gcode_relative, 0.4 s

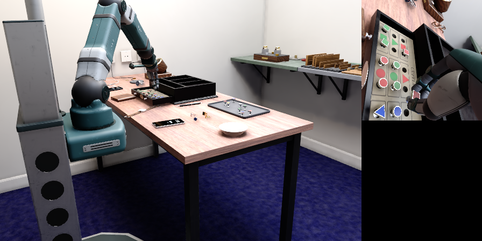R 462 506 82, 15 0 -99, 50 86 8, 7, tips 15 34 124, 21 58 126, 5 53 125. Base. Camera -80 -1011 419, 39 87 -31, 91 -42 -3

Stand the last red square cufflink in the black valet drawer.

G91 G1 X0.0 Y96.5 Z-0.2 A0.2 B-0.4 C5.0 S0.0
